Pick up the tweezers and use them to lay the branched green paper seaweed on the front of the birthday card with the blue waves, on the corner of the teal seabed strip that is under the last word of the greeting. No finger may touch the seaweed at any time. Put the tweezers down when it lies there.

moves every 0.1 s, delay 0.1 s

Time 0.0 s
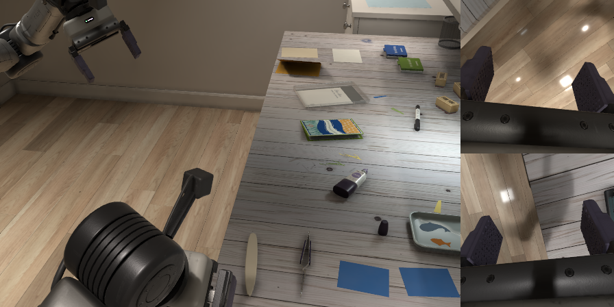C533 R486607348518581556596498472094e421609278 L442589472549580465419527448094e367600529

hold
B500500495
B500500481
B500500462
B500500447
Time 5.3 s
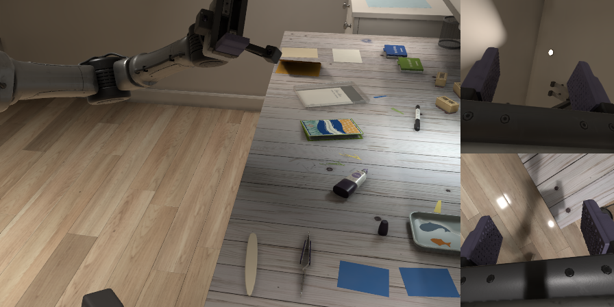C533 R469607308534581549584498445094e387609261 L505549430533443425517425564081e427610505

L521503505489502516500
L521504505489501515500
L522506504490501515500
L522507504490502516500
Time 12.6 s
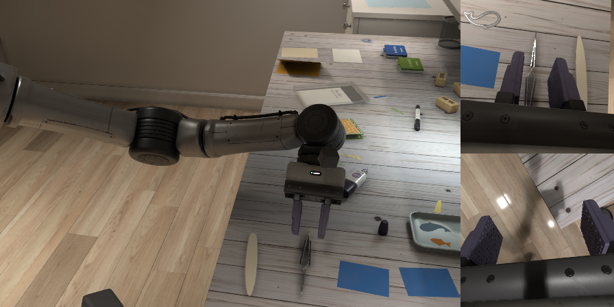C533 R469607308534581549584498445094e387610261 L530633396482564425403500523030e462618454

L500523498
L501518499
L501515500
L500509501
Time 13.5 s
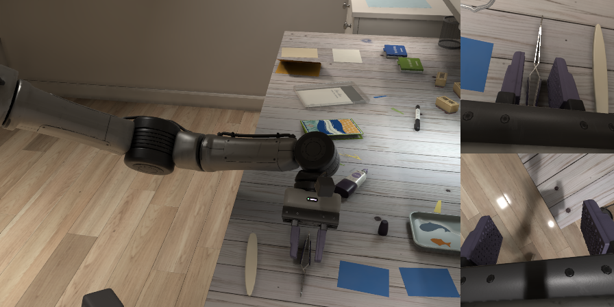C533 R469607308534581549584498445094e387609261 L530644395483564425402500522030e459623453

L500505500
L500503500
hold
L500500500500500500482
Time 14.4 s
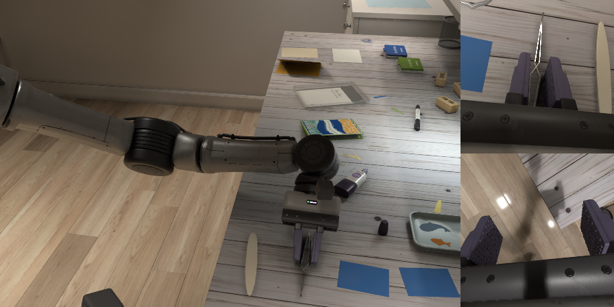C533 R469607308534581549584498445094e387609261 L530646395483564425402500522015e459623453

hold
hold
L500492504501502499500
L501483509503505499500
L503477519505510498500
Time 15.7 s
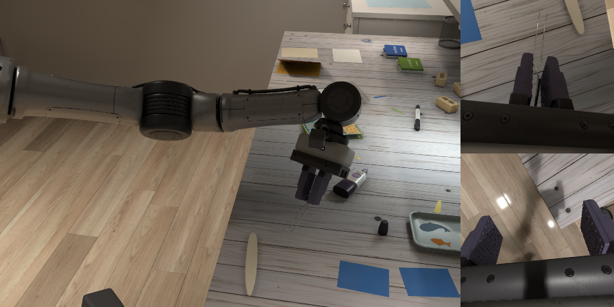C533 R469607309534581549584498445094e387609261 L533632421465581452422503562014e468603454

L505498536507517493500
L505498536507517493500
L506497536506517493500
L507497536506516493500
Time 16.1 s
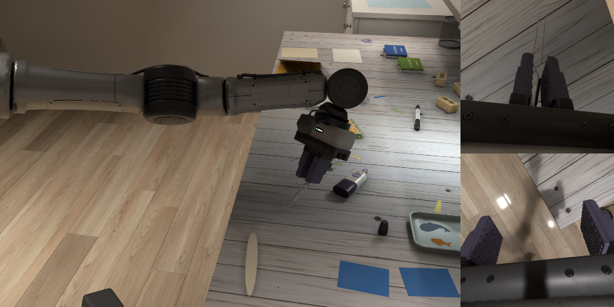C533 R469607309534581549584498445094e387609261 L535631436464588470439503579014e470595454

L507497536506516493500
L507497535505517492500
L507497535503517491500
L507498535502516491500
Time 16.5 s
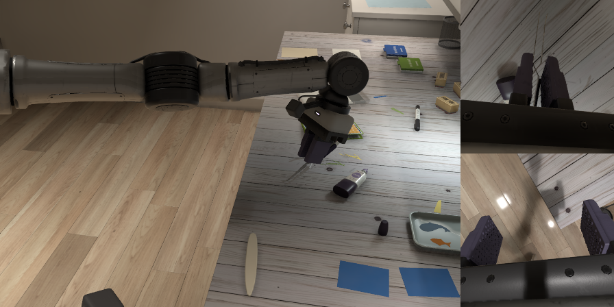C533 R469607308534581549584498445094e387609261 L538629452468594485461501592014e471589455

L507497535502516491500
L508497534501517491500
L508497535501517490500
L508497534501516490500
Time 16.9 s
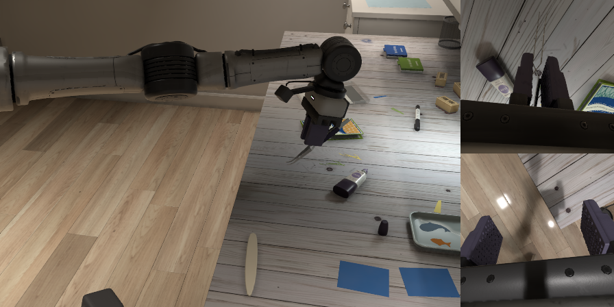C533 R469607309534581549584498445094e387609261 L541628467478597494485503599014e470586460

L508497535501516491500
L508497534501516491500
L508496532501516491500
L506497527501513492500
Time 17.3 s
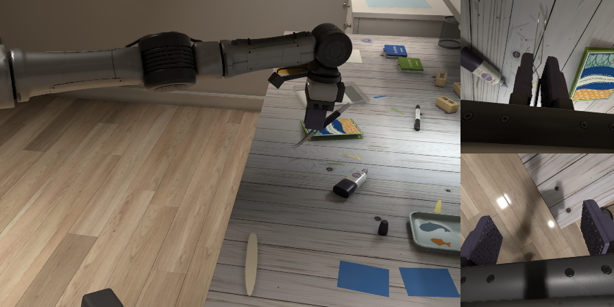C533 R469607308534581549584498445094e387609261 L544627482491600498509502600014e469583464

L505498519501510494500e503487492
L503499510e505487488
L502499501500502499500
hold
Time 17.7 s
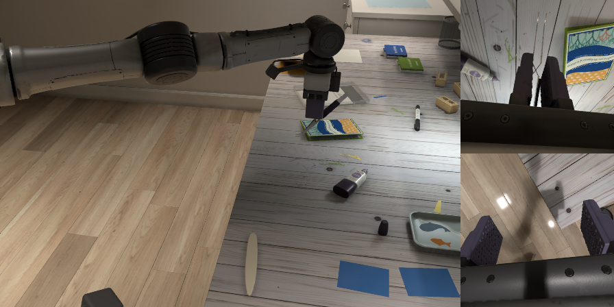C533 R469607309534581549584498445094e387609261 L546626490500600500524500597014e470578462

hold
L502501498499501497500e492518521
L503501494498502494500
L501501493497502493500
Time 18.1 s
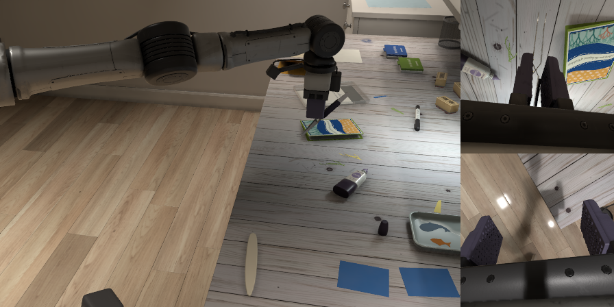C533 R470607308534581549584498445094e387609261 L547626490502600499525500597014e468581465

L502501490496504490500
L505501486495505486500
L505502485494506485500
L504503485494506485500
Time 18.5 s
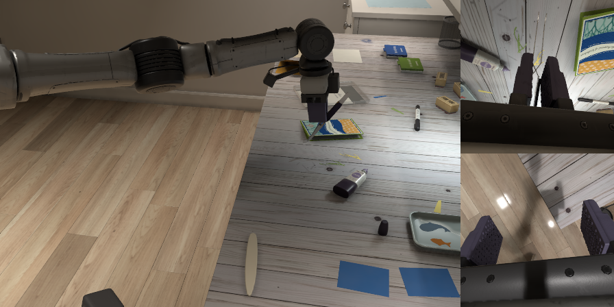C533 R470607308534581549584498446094e387609261 L548627486516598494530501595014e460591479

L505504486494506484500
L505504486494506484500
L504504488494505486500
L503504489495505488500
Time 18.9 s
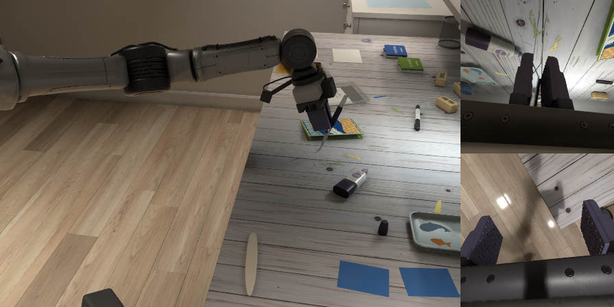C533 R469607308534581549584498446094e387609261 L550628479537591484539500592014e452597488

L502504493497503492500
L501505496498502496500
L501505498499501498500
L501506499
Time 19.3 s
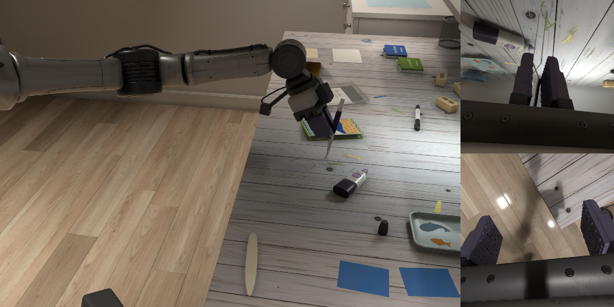C533 R469607308534581549584498445094e387609261 L551630476547585477544500590014e448600491

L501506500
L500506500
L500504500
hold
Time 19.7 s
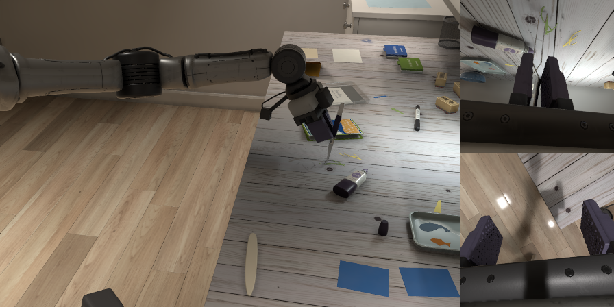C533 R469607308534581549584498445094e387609261 L551633476548585477544500590014e448601491

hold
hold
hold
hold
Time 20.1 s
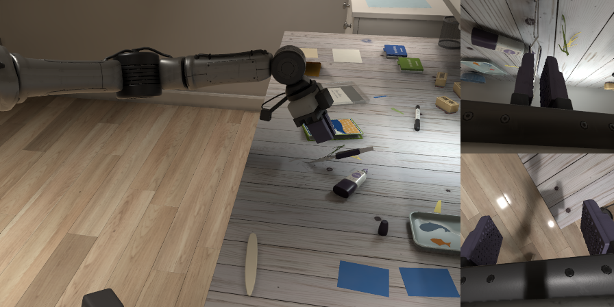C533 R469607308534581549584498445094e387609261 L551633476548585477544500590012e448601491

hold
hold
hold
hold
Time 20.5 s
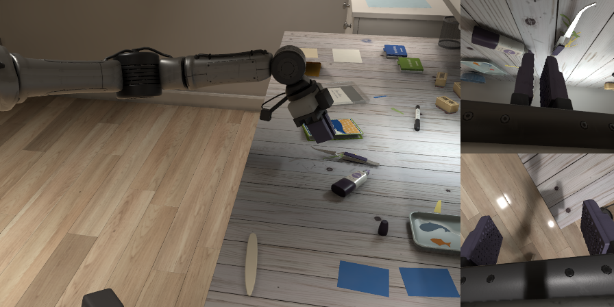C533 R469607308534581549584498445094e387609261 L551633476548585477544500590012e448601491

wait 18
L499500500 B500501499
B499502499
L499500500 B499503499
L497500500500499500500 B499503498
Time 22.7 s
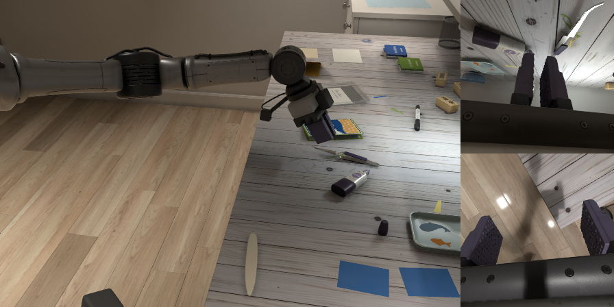C533 R469607309534581548584498445094e387609261 L551633476548585477544500590012e448601492

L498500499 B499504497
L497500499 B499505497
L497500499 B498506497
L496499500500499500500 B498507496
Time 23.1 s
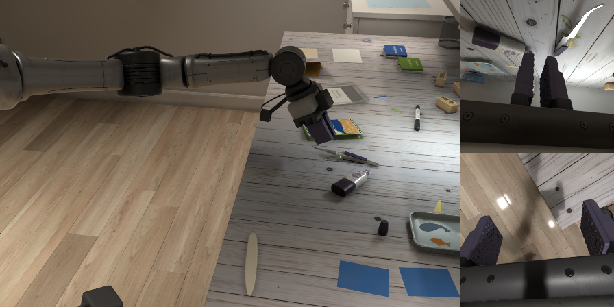C533 R469607309534581548583498445094e386609263 L551633475548585477544500590012e448601494

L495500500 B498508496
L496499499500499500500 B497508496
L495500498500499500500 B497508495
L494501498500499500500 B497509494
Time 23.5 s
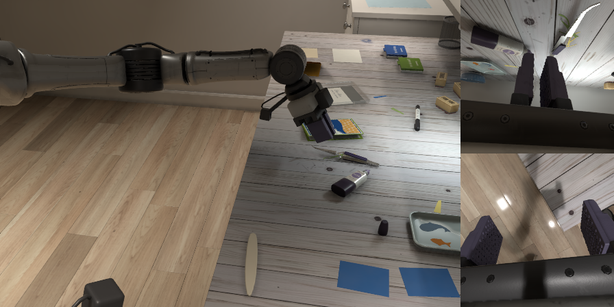C533 R469607311535581548583498444094e386609266 L551633476548585477544500590012e448600498

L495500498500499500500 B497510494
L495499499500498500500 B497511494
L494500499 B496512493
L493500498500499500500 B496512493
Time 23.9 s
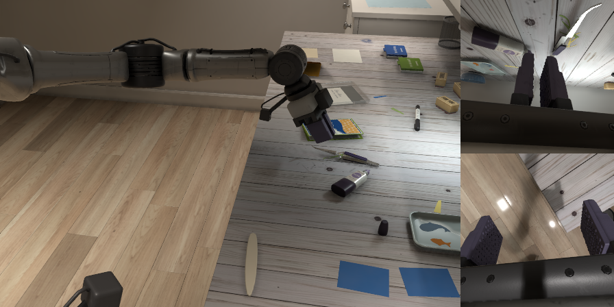C533 R468607313535581547582498442094e384609269 L551633476548585477543500590012e449599503

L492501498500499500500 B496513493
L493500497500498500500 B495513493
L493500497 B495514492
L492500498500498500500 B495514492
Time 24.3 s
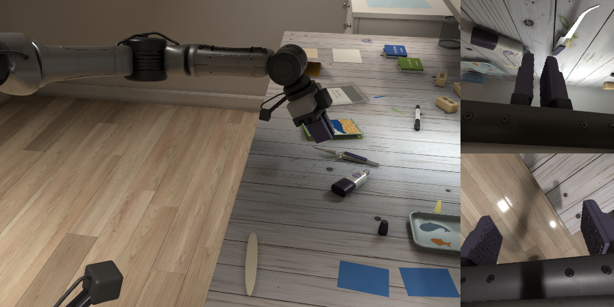C533 R468607317536581547580498441094e383609274 L551633476548585477543499590012e450598509

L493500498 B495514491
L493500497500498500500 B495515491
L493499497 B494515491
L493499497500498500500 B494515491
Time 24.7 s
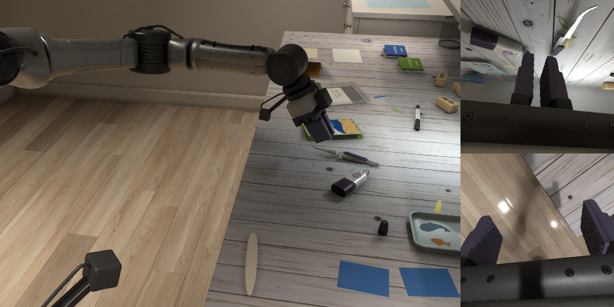C533 R467607320538581546579498439094e381609280 L551633477548585478543499590012e452596516

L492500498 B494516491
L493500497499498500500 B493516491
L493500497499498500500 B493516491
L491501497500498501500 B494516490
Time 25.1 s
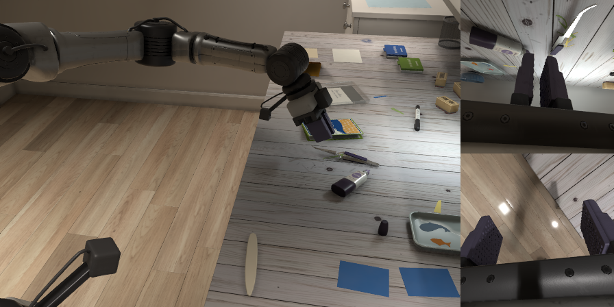C533 R466607324539581545577498436094e379609286 L551633477548585477543500590012e455593522

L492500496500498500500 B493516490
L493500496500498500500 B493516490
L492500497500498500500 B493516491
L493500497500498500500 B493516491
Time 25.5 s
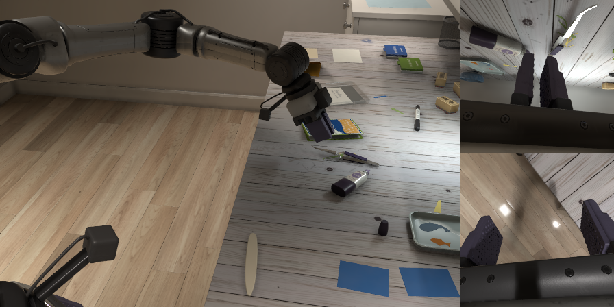C533 R465607328540581543575498434094e376609293 L551633477548585477543500590012e458590529

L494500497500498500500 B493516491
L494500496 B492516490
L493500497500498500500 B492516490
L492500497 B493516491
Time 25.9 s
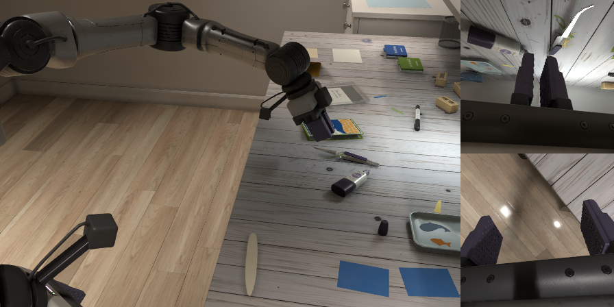C533 R464607332541581542573498432094e374609300 L551633478548585477543500590012e462587534

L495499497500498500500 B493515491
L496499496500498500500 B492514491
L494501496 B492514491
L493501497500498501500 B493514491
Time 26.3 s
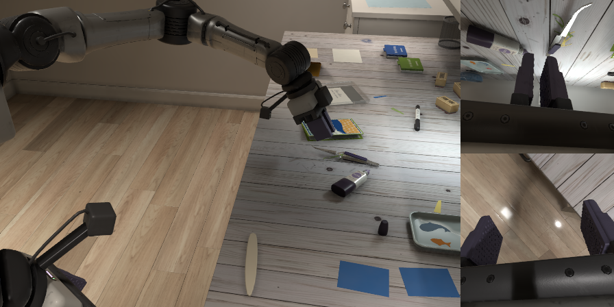C533 R462607337543581541571498430094e372609306 L551633478548585477543500590012e465585539

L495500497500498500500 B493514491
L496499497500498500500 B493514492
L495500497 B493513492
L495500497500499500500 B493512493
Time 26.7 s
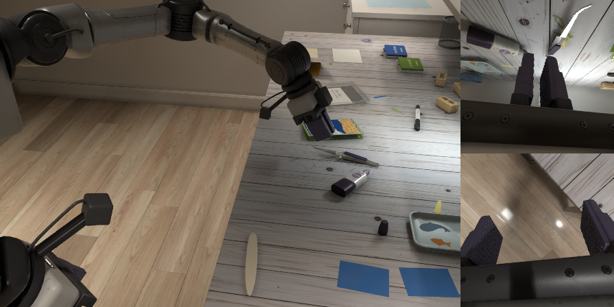C533 R461607340544581540570498428094e370609312 L551633478548585478543500590012e469584544

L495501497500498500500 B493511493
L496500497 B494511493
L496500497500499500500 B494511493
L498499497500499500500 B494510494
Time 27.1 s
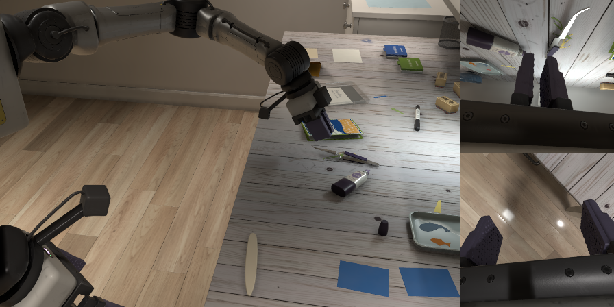C533 R460607344544581539568498427094e368609318 L551633478548585478543500590012e473583547

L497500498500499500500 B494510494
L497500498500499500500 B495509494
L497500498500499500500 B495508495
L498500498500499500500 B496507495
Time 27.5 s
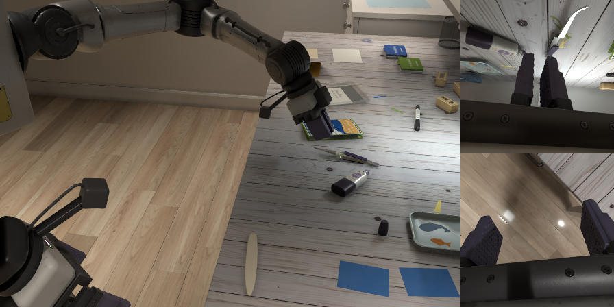C533 R459607347545581538567498425094e367609322 L551633479548585478543500590012e475584550

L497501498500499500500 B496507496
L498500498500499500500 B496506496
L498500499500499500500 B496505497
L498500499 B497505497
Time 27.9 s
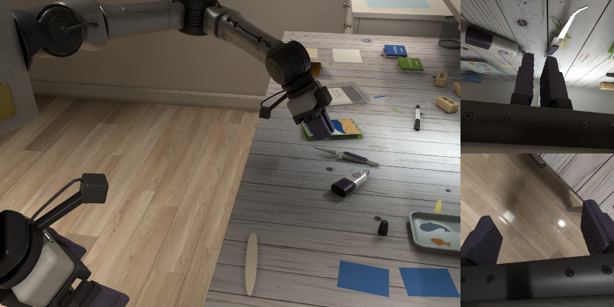C533 R458607349546581538566498425094e366609326 L551633479548585478543500590012e477584552

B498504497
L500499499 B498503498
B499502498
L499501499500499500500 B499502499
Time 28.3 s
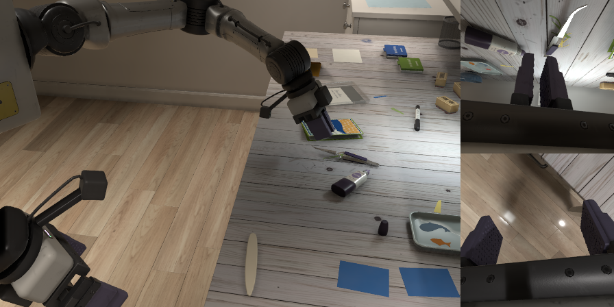C533 R458607350546581537565498424094e365609328 L551633479548585477543500590012e478583553

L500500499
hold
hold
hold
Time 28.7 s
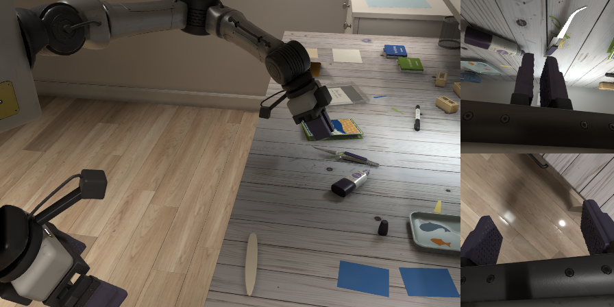C533 R458607351546581537565498424094e365609328 L551633479548585478542500591012e479584553

L506502501502500505516
L512504501505499510500
L516506500506499514500
L518507500507500516500
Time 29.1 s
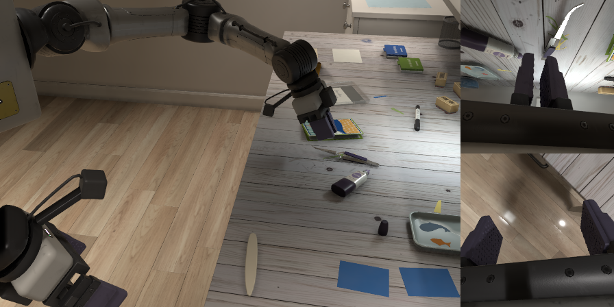C533 R458607351546581537565498424094e365609328 L554634480542589481542500591015e480591550

L518507500508500517500
L518507500508499518500
L517507501508499517500
L515507501508499516500
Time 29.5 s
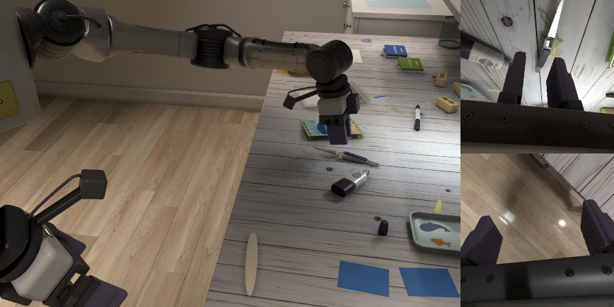C533 R458607351546581537565498424094e365609328 L561637480518598491541501591028e488602532

L511508501506500511500
L507510500504500507500
L504513501
L502515501
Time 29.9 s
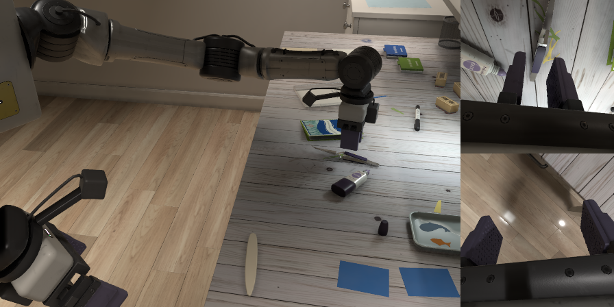C533 R458607351546581537565498424094e365609328 L566640480500600499541501591028e494603517

L501516501
L500514500
L500508500
hold
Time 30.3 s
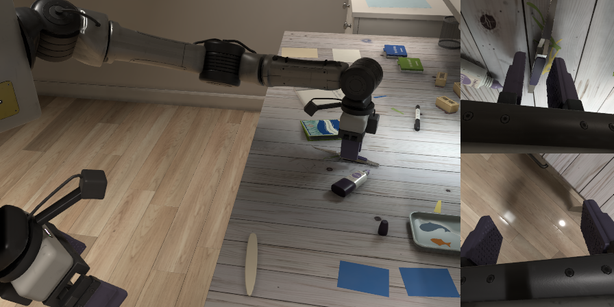C533 R458607351546581537565498424094e365609328 L567646480500600500541500591028e494605516

hold
hold
L500500500500500500495
hold
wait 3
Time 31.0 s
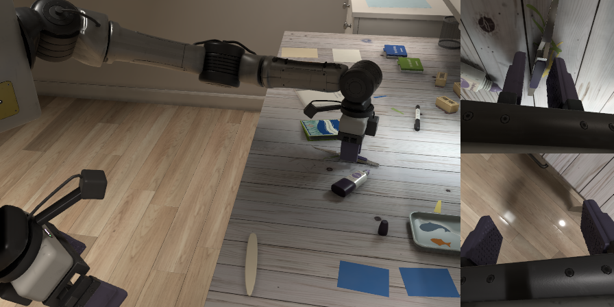C533 R458607351546581537565498424094e365609328 L567647480500600500541500591028e493605516

L500500500500500500495
hold
L500500500500500500495
hold
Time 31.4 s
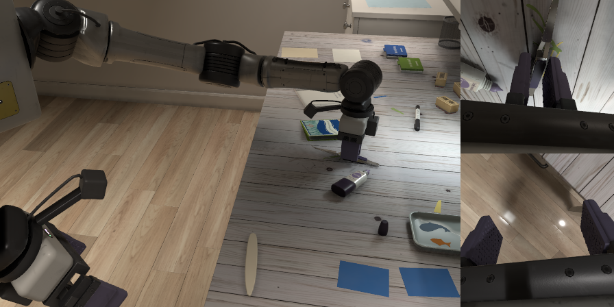C533 R458607351546581537565498424094e365609328 L567647480500600500541500591018e493605516

L500500500500500500496
hold
L500500500500500500497
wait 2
L499491500501499500500
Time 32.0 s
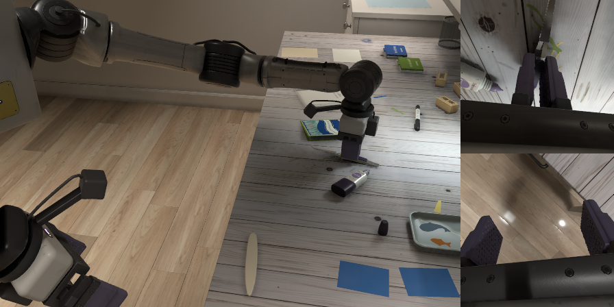C533 R458607351546581537565498424094e365609328 L567647480500600500541500591011e493605516

L497482499501497501500
L493479499503494502497
L488483498506490502500
L486490497507486503500
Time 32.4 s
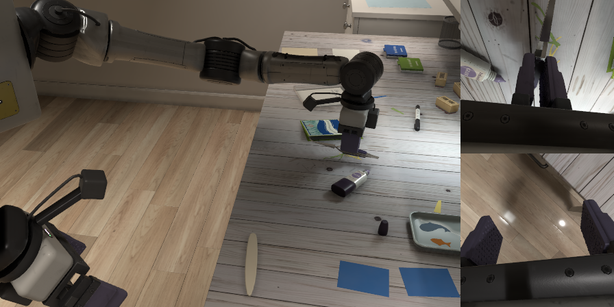C533 R458607351546581537565498424094e365609328 L565641480499600502537499593011e494604516

L487497497508484504500
L487500497508484505500
L487501497508484504500e502498496
L487501498508484504500e502495498
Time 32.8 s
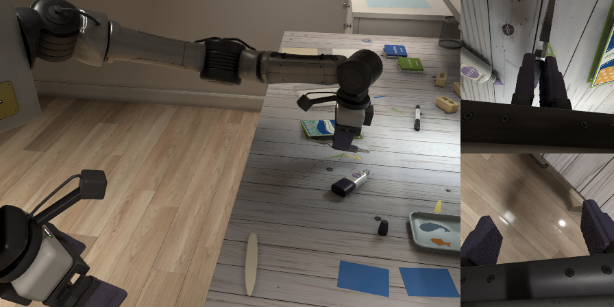C533 R458607351546581537565498424094e365609328 L560639478492599513516489598011e494604515

L486501498509484504500e502494498
L486501497509484504500e503493497
L486501497508484504500e502496497
L486501497508484505500e503492497
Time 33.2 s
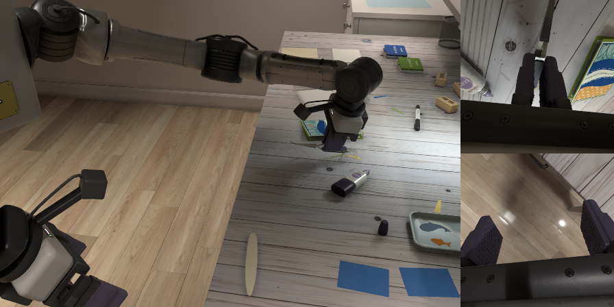C533 R458607351546581537565498424094e365609328 L554639477482596522493476597011e495601514

L485501496508484505500e504487498
L486500497508484504500e505483499
L486501497508484504500e504485499
L486501497508484504500e503488498
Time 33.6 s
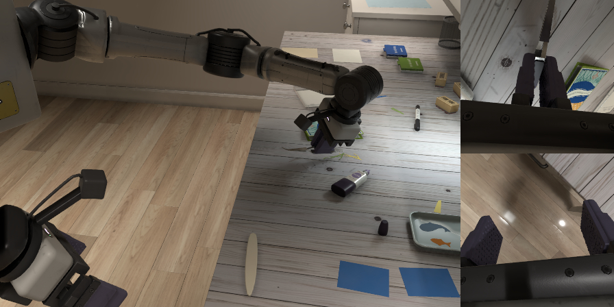C533 R458607351546581537565498424094e365609328 L547639476470591528472464589011e497597513

L486500497508484504500e503489497
L486500496508484504500e503488497
L486501496508484504500e503489497
L486501496508484504500e503492496
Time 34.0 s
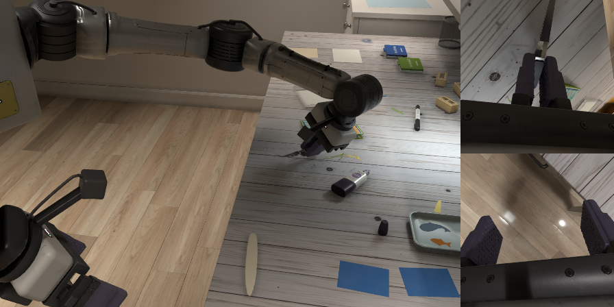C533 R458607351546581537565498424094e365609328 L541640474458586530455452575011e498591512

L486500496508484504500e502493497
L486500495508484504500e502493497
L486501495508484504500e501496498
L486501495508484504500e500497500
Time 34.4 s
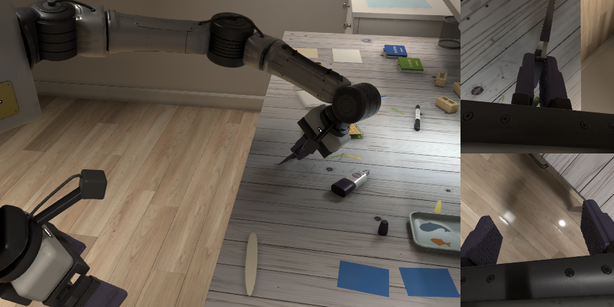C533 R458607351546581537565498424094e365609328 L535640473446579529442440556011e499588511

L486501496509484504500e500498500
L487500496508484504500e500499501
L487501496508484504500e499501503
L490502496507487504500e499502501
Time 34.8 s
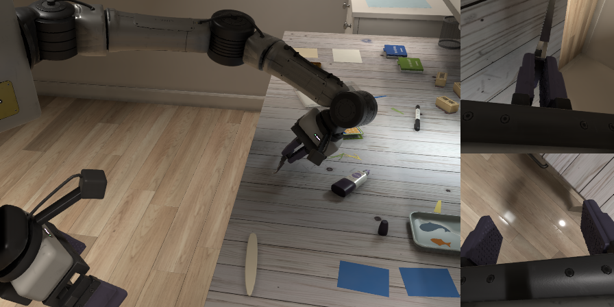C533 R458607351546581537565498424094e365609328 L529640471435572524435431533011e499587511

L493503497505491503500
L496504498502495501500
L498505499
L499506500
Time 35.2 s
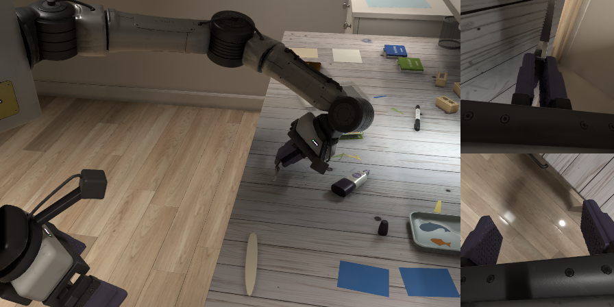C533 R458607351546581537565498424094e365609328 L526642469429568519434427518011e499588511

L500507500
L500507500
L500506500
L500506500
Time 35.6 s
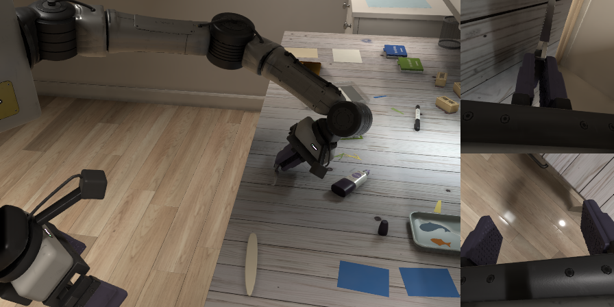C533 R458607351546581537565498424094e365609328 L526645469429568519434427518011e499589511

L500506500
L500504500
hold
hold
